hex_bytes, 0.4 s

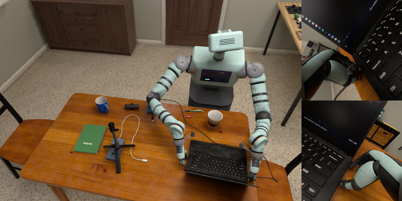R 153 1138 671, 33 94 -9, -25 0 -97, 22, tips 13 15 105, 13 63 105, 5 37 62. L 493 1137 579, 11 99 -8, 29 4 96, 6, tips 13 -29 104, 18 -49 105, 4 -47 105. Base. Camera 1151, -3 69 72, 100 4 0

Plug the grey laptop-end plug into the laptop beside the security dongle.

7FC8007FF800800800BB08008008008008008008008008007C87F480580880585CFFF800800800800800800800800800800800800
